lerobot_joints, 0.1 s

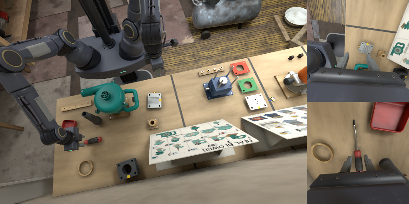R joints -3 51 -9 82 -17 48 -81, 537 -213 64, 0 0 -100, -100 1 0, 38. L joints 42 -3 43 120 -20 65 -78, 308 268 249, 0 0 -100, 100 4 0, 54. Torso joints 526. Base. Camera 714 242 888, -36 -3 -93, 19 98 -10
{"right_j1.pos": -3.1, "right_j2.pos": 50.7, "right_j3.pos": -9.0, "right_j4.pos": 82.3, "right_j5.pos": -16.8, "right_j6.pos": 48.2, "right_j7.pos": -80.5, "right_grip.pos": 34, "left_j1.pos": 41.9, "left_j2.pos": -3.5, "left_j3.pos": 42.8, "left_j4.pos": 119.6, "left_j5.pos": -19.9, "left_j6.pos": 65.2, "left_j7.pos": -78.0, "left_grip.pos": 49, "t1.pos": 526.0, "forward.pos": 0.0, "left.pos": 0.0, "turn_left.pos": 0.0}

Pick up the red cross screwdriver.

{"right_j1.pos": -2.9, "right_j2.pos": 51.1, "right_j3.pos": -8.9, "right_j4.pos": 82.3, "right_j5.pos": -17.0, "right_j6.pos": 47.9, "right_j7.pos": -80.9, "right_grip.pos": 34, "left_j1.pos": 41.9, "left_j2.pos": -3.4, "left_j3.pos": 42.9, "left_j4.pos": 119.6, "left_j5.pos": -20.0, "left_j6.pos": 65.2, "left_j7.pos": -77.9, "left_grip.pos": 49, "t1.pos": 526.0, "forward.pos": 0.2, "left.pos": 0.2, "turn_left.pos": 0.0}
